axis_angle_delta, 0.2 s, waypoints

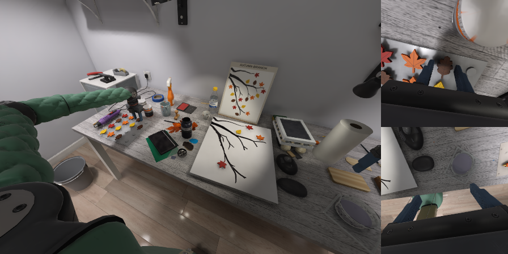R 523 -422 1041, 0 0 -100, 0 -100 0, 110. L 744 682 788, 0 0 -100, -3 -100 0, 46. Base. Head 21 41. Camera 138 31 1397, 70 27 -66, 35 -93 0

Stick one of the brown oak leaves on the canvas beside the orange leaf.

right position: 0.0 0.0 0.0
left position: 0.0 -0.1 0.0; gripper: 0.6
base: 0.0 0.0 0.0
